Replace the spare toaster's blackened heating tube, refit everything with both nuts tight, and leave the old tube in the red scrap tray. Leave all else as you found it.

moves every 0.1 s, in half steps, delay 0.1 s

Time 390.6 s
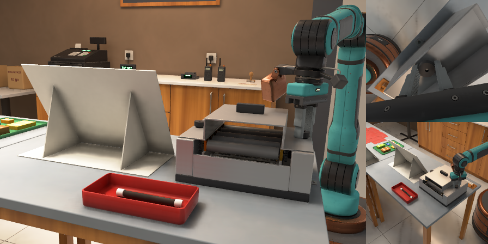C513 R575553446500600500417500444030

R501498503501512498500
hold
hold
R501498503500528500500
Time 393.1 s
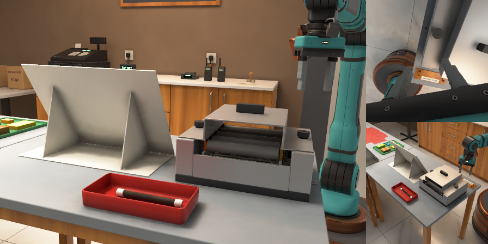C513 R584525459500600500401500485060

hold
hold
hold
hold
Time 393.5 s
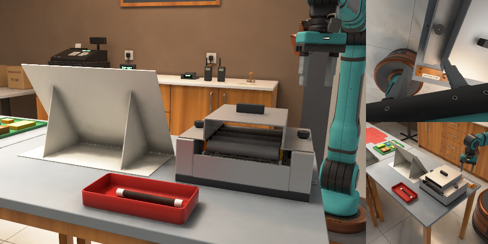C513 R585523460500600500401500485060

hold
hold
hold
hold
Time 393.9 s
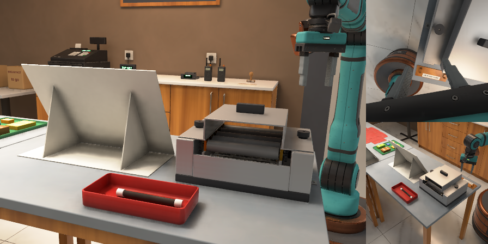C513 R585523460500600500401500485060

hold
hold
hold
hold
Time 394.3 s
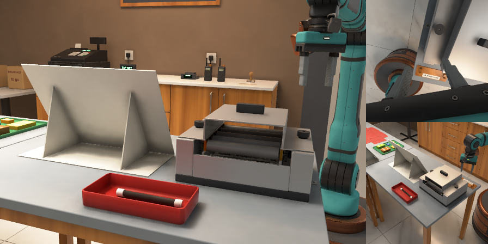C513 R585523460500600500401500485060

done
